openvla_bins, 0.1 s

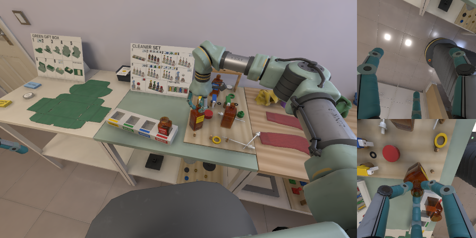R 92 -56 656, 0 68 73, -61 58 -55, 20, tips 0 -17 146, 17 9 146, -14 8 146. L -463 114 321, 0 69 73, 79 -45 42, 142, tips 0 82 147, 71 -41 147, -71 -41 147. Base. Head -8 47. Camera 589, 0 -68 -73

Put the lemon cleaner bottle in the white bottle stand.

128 127 128 128 128 128 8 128 128 128 127 128 128 128 128 128 128 128 128 128 128 128 255 128 128 128 128 128 128 128 128 128 128 128 128 128 128
